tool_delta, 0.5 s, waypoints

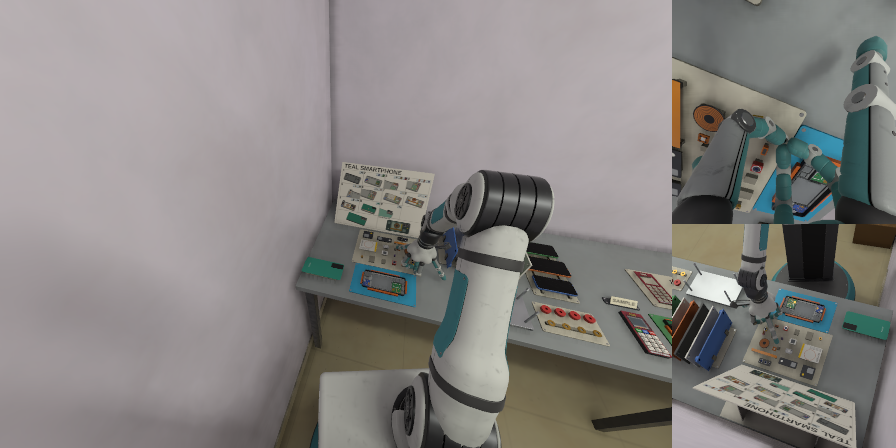R 319 755 542, -2 100 2, -72 0 -69, 7, tips 0 -11 133, 107 -35 134, 7 9 133, -7 9 133, -104 -34 137. Base. Camera 780, 0 69 73, 100 0 0

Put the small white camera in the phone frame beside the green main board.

R476571498502499585493t500502498i500500500m499499499r502497498l496498496 B500500500
